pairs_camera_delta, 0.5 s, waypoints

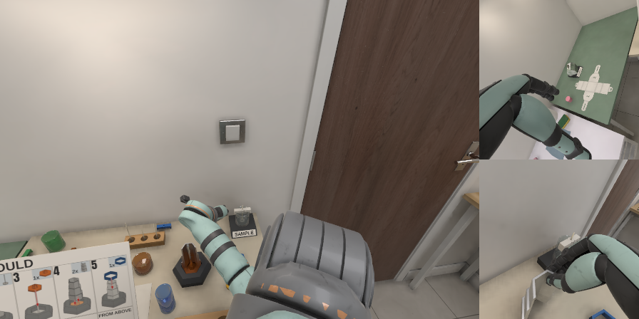R -87 208 834, -24 51 82, 86 -28 43, 0, tips 12 34 104, 20 44 105, 6 45 105. L -469 375 -232, -1 83 56, 92 22 -32, 81, tips 13 10 103, 18 -89 104, 3 -90 105. Base. Head -67 33. Camera 747, 1 -83 -56

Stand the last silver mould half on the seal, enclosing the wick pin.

R: position x=+1 y=-83 z=-56 rotation rx=-0.1 ry=-0.4 rz=-0.1 thumb thumb_x=+3 thumb_y=+18 thumb_z=-7 index index_x=-2 index_y=-8 index_z=-3 middle middle_x=-1 middle_y=-8 middle_z=-4 | L: position x=+0 y=+0 z=-1 rotation rx=+0.0 ry=+0.0 rz=-0.1 | base forward=+0 left=+0 turn_left=+0.0 | head pan=+0.1 tilt=+0.0
